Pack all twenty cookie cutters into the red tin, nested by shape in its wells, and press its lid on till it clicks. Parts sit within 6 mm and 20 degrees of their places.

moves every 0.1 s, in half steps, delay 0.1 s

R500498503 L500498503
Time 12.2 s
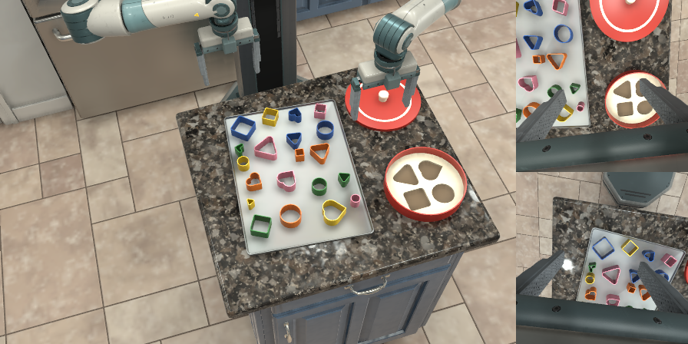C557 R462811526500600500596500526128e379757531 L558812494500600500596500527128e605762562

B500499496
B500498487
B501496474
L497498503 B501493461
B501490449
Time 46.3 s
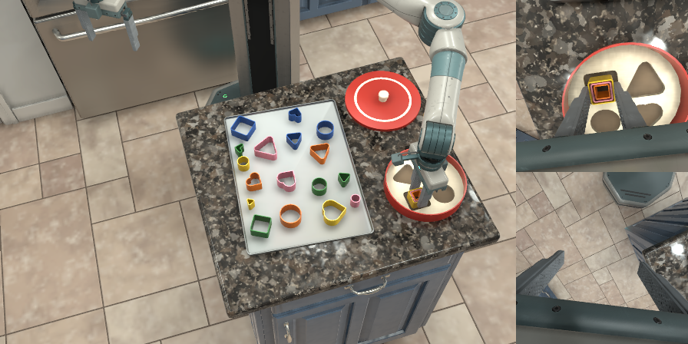C557 R378811561500600500594500467128e312757613 L584862457500600500473500596040e598784541

L499496501
L499494501
L499490501
L497472503
L499446504
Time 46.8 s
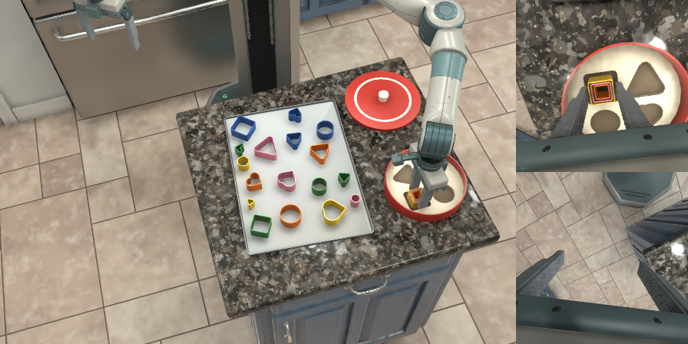C557 R378811561500600500594500467128e312757613 L584862457500600500473500596046e598785541

L492430503500502500500
L479430499500504500500e491474489
L455442495500508500512
L429458490500512500500
L401472484500516500500
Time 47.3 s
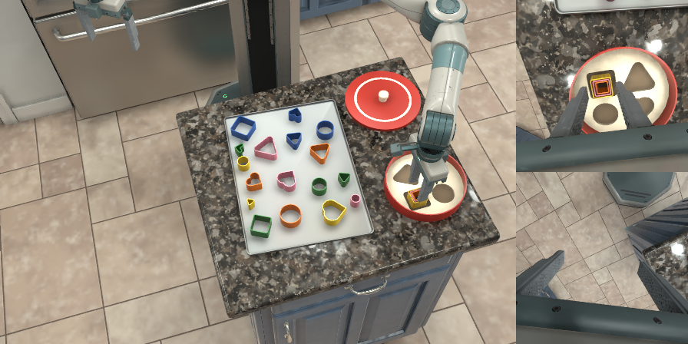C557 R378811561500600500594500467128e312757613 L581850457500600500475500597058e598780541

L378482482500518500500
L365488481500518500500
L358492479500518500500
L355494479500518500500
L355496479500518500500
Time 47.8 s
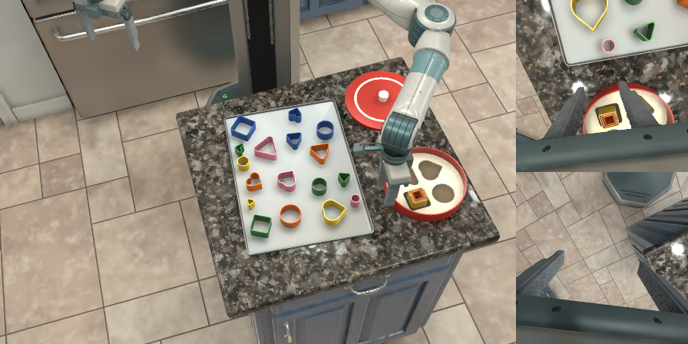C557 R378811561500600500594500467128e312757613 L558847452500600500487500599058e589780532

L355498479500518500500
L357498478500518500500
L357498478500518500500
L355496479499518501500e395494448
L355496479499518501500e388498452
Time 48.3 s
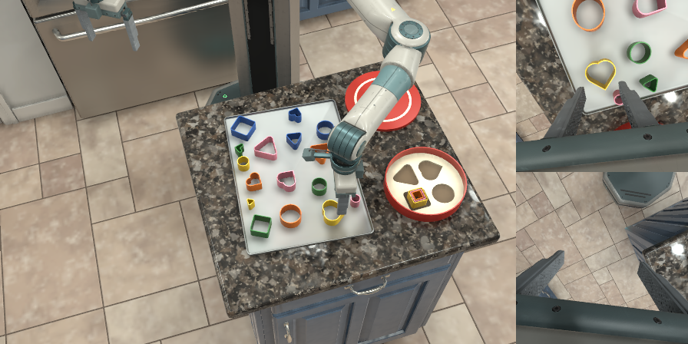C557 R378811561500600500594500467128e312757613 L528847447500600500500500600058e571781521

L357496478499518501500e379498455
L358502479500520500500e372502459
L358512479500520500500
L365522481499518501500
L381530482497516500500
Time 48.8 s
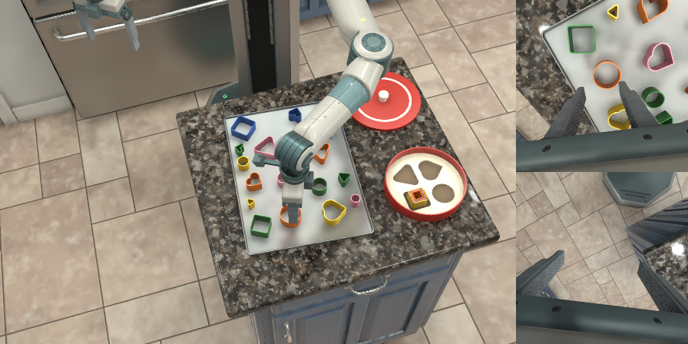C557 R378811561500600500594500467128e312758613 L499848442500600501514499599058e547781512

L406536487497514500500
L435536492
L462528496499506501500
L482516499
L493506502
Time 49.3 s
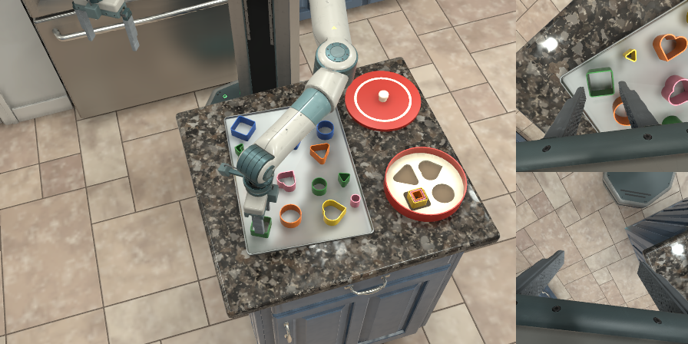C557 R378811561500600500594500467128e312758613 L480855439500600500522500597058e529784509

hold
hold
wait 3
L503498503
L504498504
hold
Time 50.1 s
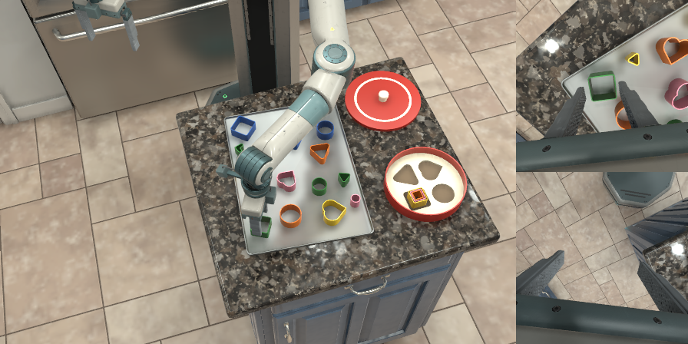C557 R378811561500600500594500467128e312758613 L479856439500600500523500597058e528784509

L504498504
hold
hold
hold
L500508503500502500500
L500518503
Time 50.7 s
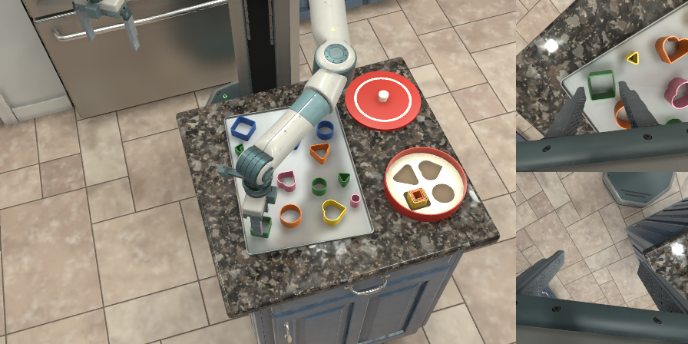C557 R378811561500600500594500467128e312758613 L479856439500600500523500597058e529785509

L500526503
L501528504
L501524504
L501516504
L501508501
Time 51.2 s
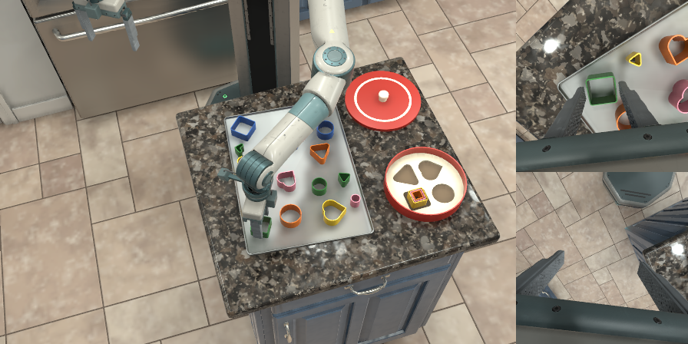C557 R378811561500600500594500467128e312758613 L479861439500600500524500597058e528787509

hold
hold
L501498504500502500490
L501498504
hold
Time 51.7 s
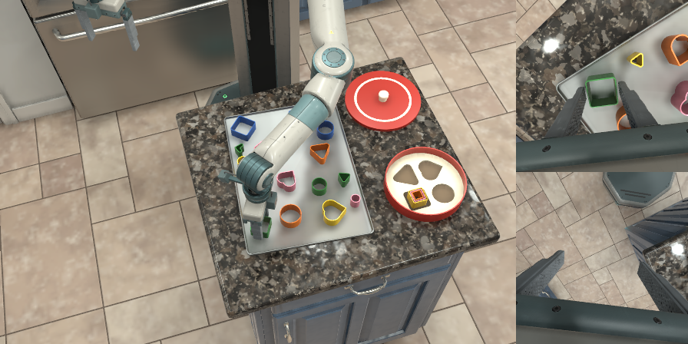C557 R378811561500600500594500467128e312758613 L479862439500600500524500597048e528788510

hold
L501498501500500500494
hold
hold
L501494504
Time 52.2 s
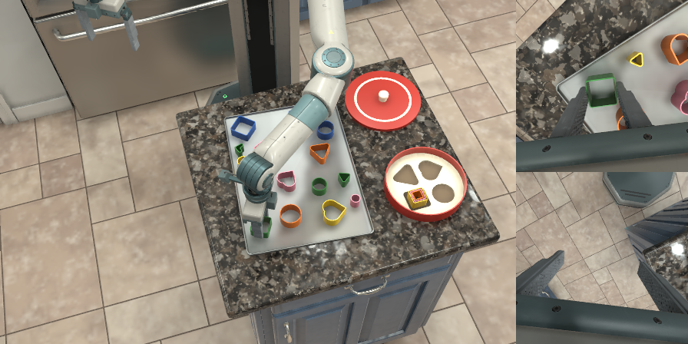C557 R378811561500600500594500467128e312758613 L479862439500600500524500597048e527788510

L501484504
L501454504
L504426504
L514422505500496500500
L531438508500492500500
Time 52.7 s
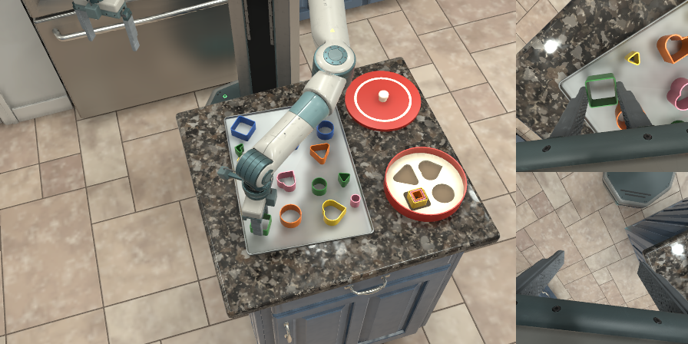C557 R378811561500600500594500467128e312758613 L479856439500600500525500597048e529785509

L560460513500488500500
L587474517500486500500
L612482523500484500500
L629488525501482501500
L639494526501480501500
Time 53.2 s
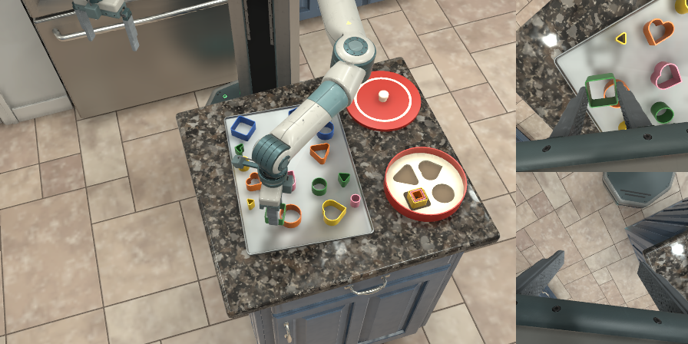C557 R378811561500600500594500467128e312758613 L492848441500600499517501599048e542781511

L643496528503482500500
L643498528501482499500
L643498528501482499500
L643498528500482500500
L643498528500482500500
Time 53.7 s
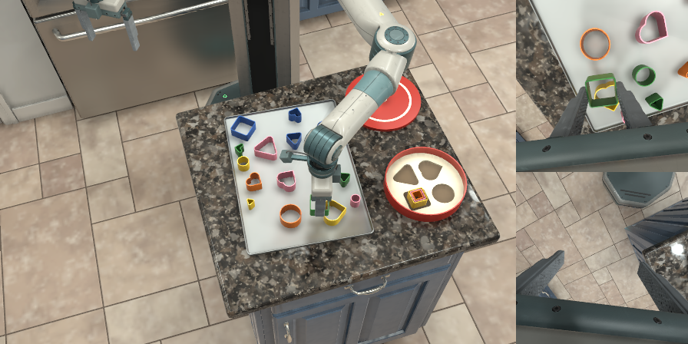C557 R378811561500600500594500467128e312758613 L521847446500600500503500600048e567781518

L643498528500480500500
L640498528500480500500
L640498528500482500500
L640498528501482499500
L640500528501482499500
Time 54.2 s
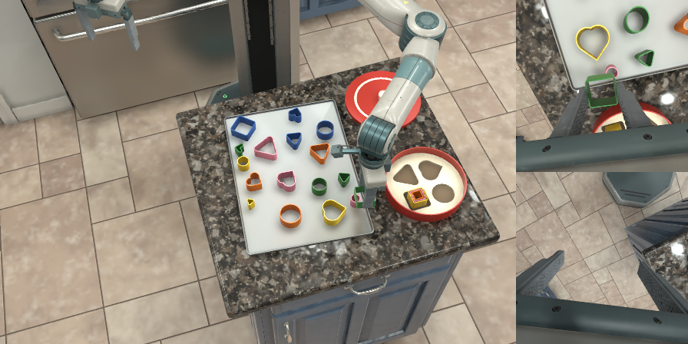C557 R378811561500600500594500467128e312758613 L547847451499600500491500600048e586781530

L639504526501482499500
L626510525499482499500
L608514521499484499500
L578516517499488499500
L554512513500492500500
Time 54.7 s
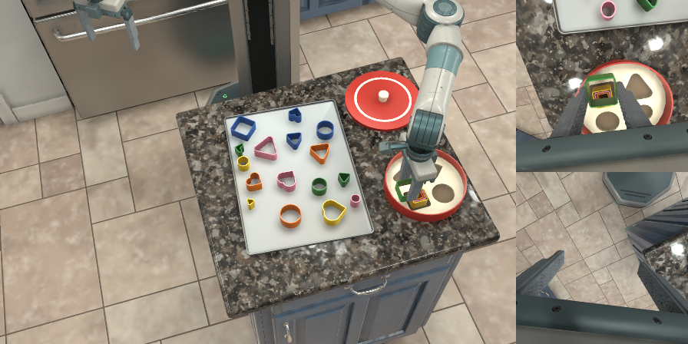C557 R379811561500600500594500467128e312758613 L577849456500600500478500597048e597781539

L528508508
hold
L503498503499498499500
hold
hold
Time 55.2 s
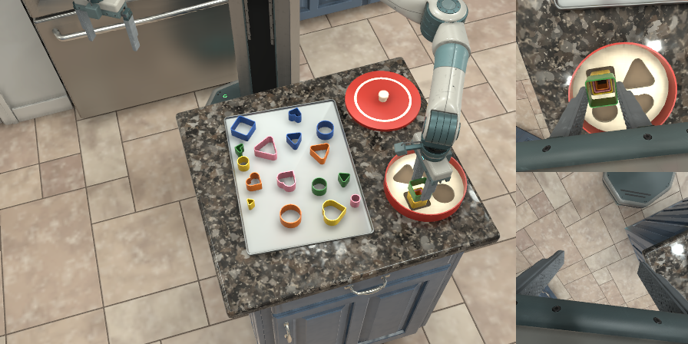C557 R378811561500600500594500467128e312758613 L584851457500600500474500597048e599781542

L499496504500500500500
hold
L500498503
L499506501
L499516501
L499528501500498500500
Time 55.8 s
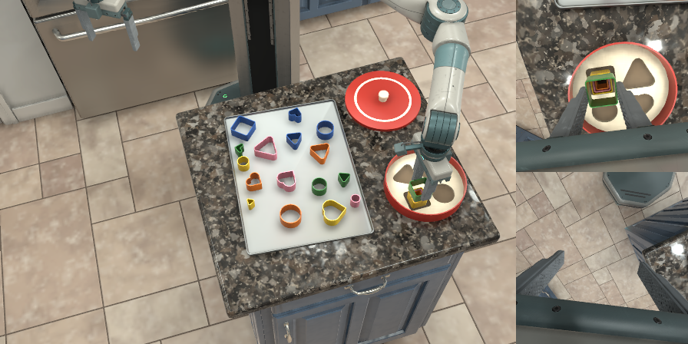C557 R378811561500600500594500467128e312758613 L584852457500600500474500596048e599781542

L499536501
L497540503
L499540504
L499530504
L500522503
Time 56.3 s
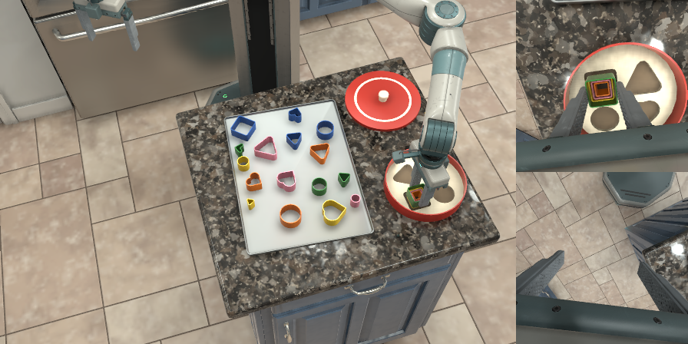C557 R378811561500600500594500467128e312758613 L584859457500600500473500596048e599784541

hold
L499504501
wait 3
L499498501
hold
hold
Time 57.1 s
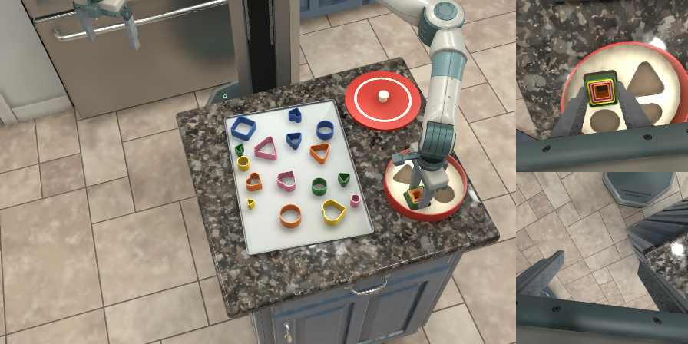C557 R378811561500600500594500467128e313758613 L584862457500600500473500596048e598785541

hold
L499498501500500500510
L499498501500500500506
hold
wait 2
L499492504
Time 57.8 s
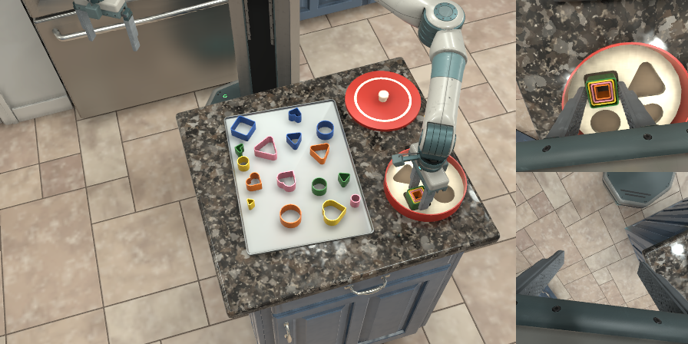C557 R378811561500600500594500467128e313758613 L584862457500600500473500596054e598785541

L499480504
L497454503
L493434504
L483430512500496500500
L468440522500492500512
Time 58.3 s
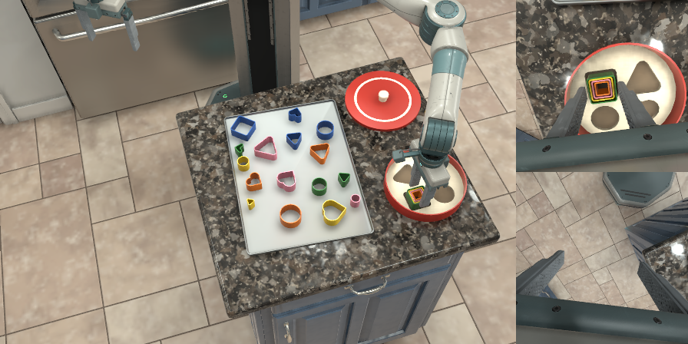C557 R378811561500600500594500467128e312758613 L584858457500600500473500596054e599783541

L445456533500486500500
L421468544500482500500
L400480554500480500500
L388486561500478500500
L384492565501478501500
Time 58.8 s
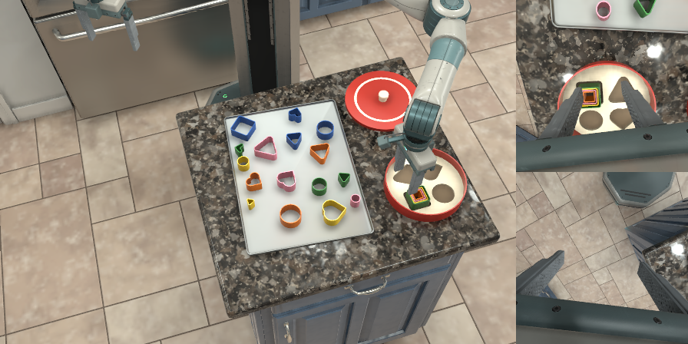C557 R378811561500600500594500467128e312758613 L572848463500600500464500593066e602781544

L381496568501478501500
L378498568501478501500e487498485
L378498568501478501500e481498479
L378498568501478501500e476502476
L378498568501478501500
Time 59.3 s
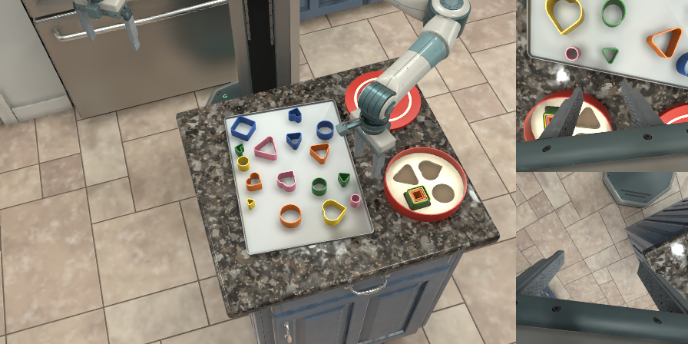C557 R378811561500600500594500467128e313758613 L548847476501600499450501586066e601781543

L378498568501478501500
L381500568501478501500
L379498567501478501500
L379498567501478501500e444508451
L379498567501478501500
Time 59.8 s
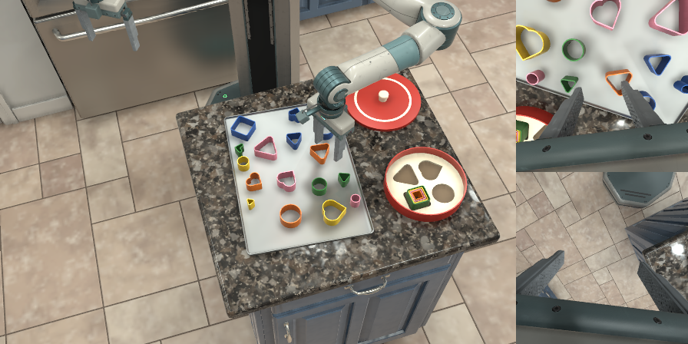C557 R378811561500600500594500466128e312757613 L523847490501600500436501577066e594783537

L381496568501478501500
L381496568500478500500
L381496568500478500500
L379498567500478500500
L379502567501478501500e402508446
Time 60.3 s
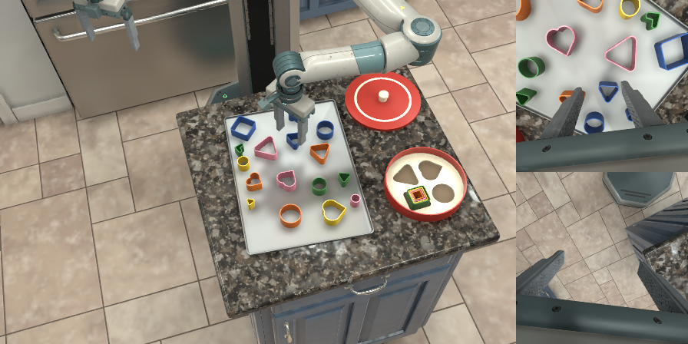C557 R378811561500600500594500467128e313758613 L499847503501600500425501566066e580785526

L381510565501478501500e393514449
L388520564500480503500e396522458
L399532558500480500500e403532465
L417538548499482501500e416530474
L440536536501486501500
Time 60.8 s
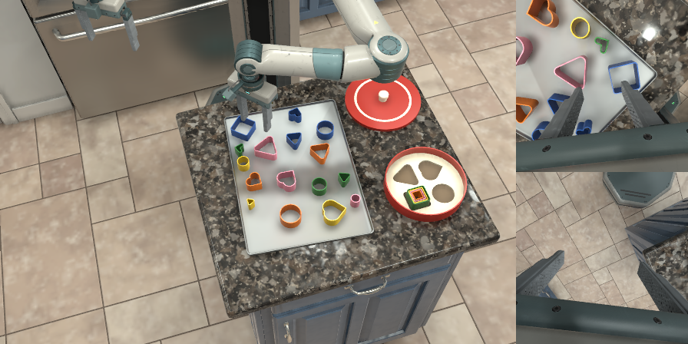C557 R378811561500600500594500467128e313758613 L477849514500600500416500555066e559788516

L464530523
L482518513501496501500
hold
hold
hold
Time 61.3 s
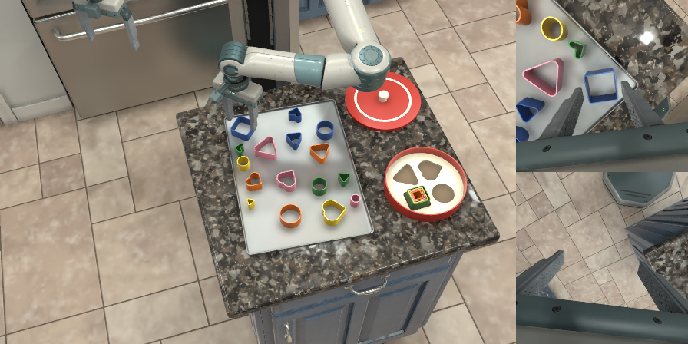C557 R378811561500600500594500467128e312758613 L466856520500600500412500548066e550792514

hold
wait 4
L504508501
L504518501500498500500
L504526501
L504528501
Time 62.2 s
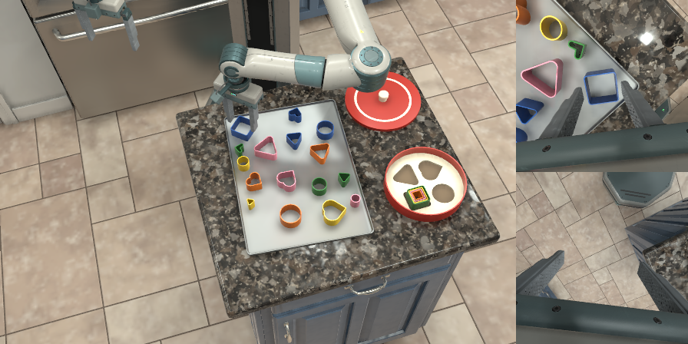C557 R378811561500600500594500467128e312758613 L466857520500600500412500548066e551793514

L503524503
L501518501
hold
hold
hold
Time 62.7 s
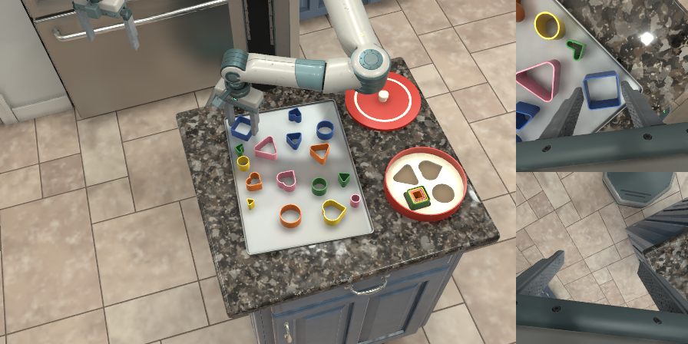C557 R378811561500600500594500467128e312758613 L467862520500600500412500547066e551796515

L501500504499500501490
hold
hold
hold
L501500501500500500494
hold
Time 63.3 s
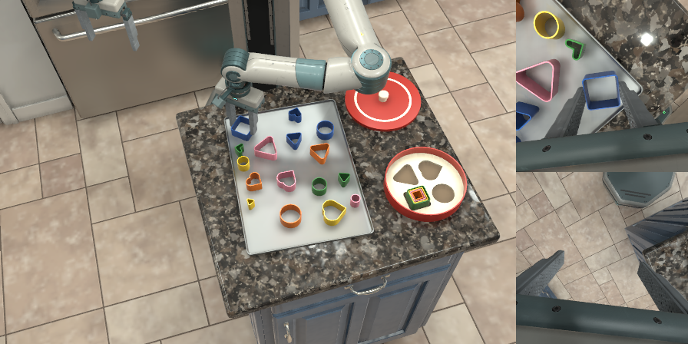C557 R378811561500600500594500467128e312758613 L467862520499600500412500547056e552796515

L501498501
L501494501
L501484501
L501454501
L503426500
L513422496500496500500
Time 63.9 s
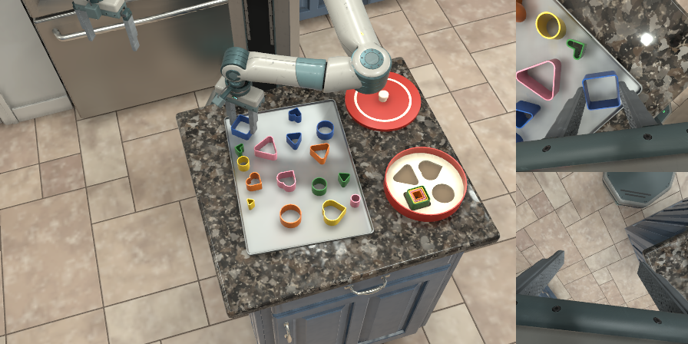C557 R378811561500600500594500467128e312758613 L467860520500600500412500547056e552795515

L528440488501492499500
L553460474501486499500
L579474459500482500500
L604484448500480500500
L619490440499478499500e605480544
